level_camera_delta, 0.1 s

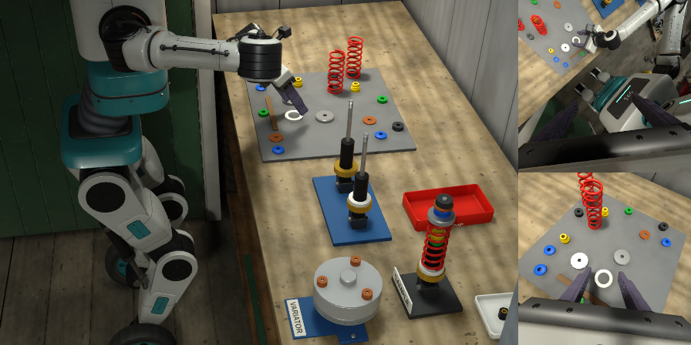R 86 1068 1641, 43 86 26, 51 0 -86, 64. L -125 657 1784, -22 91 -36, -36 -42 -83, 128. Base. Camera 1124, 0 62 78, 100 1 0

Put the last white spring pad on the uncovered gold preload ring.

R500505499
